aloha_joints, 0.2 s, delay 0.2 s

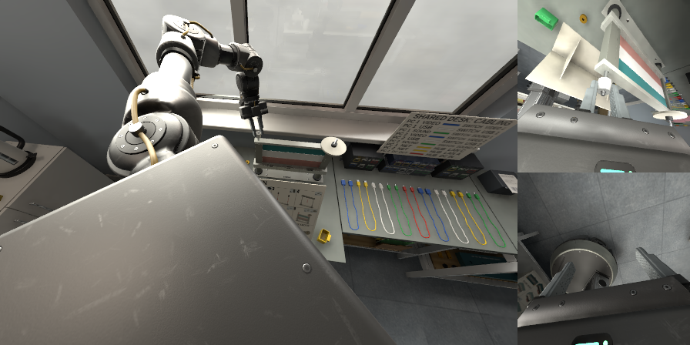R joints 14 48 -117 81 7 -31 149, 59 -402 654, 0 0 -100, -71 -71 1, 110. L joints 96 69 -123 75 -68 41 -6, 418 526 1063, -12 -52 -85, 98 -21 0, 23. Torso joints 925. Base. Head 55 57. Camera 91 57 1608, 32 45 -83, 82 -58 0
[1.683, 1.203, -2.147, 1.316, -1.181, 0.708, -0.101, 0.21, 0.243, 0.838, -2.042, 1.409, 0.127, -0.548, 2.600, 1.00, 0.925, 0.000, 0.000, 0.000, 0.957, 0.988]

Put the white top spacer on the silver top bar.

[1.660, 1.195, -2.146, 1.301, -1.162, 0.712, -0.104, 0.00, 0.244, 0.838, -2.042, 1.410, 0.126, -0.549, 2.600, 1.00, 0.925, 0.000, 0.000, 0.000, 0.957, 0.988]
